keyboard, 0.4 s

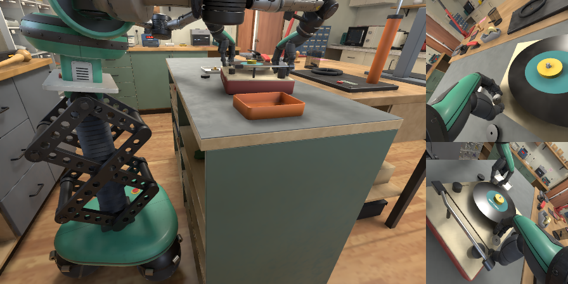R 252 127 797, -1 100 -1, -41 0 91, 35, tips 15 22 124, 23 72 125, 6 72 125, -10 40 66, -21 39 60. L 61 127 982, -1 100 1, -62 0 -79, 17, tips 15 -31 124, 24 -61 125, 5 -64 125, -10 -43 56, -22 -42 51. Base. Camera 1057, 1 47 88, 100 -1 0

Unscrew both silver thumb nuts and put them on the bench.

R> d1 f1 s1 e3 x1 L> d1 s2 e3 thumb -3 26 10 index 2 -14 4 middle 0 -14 5
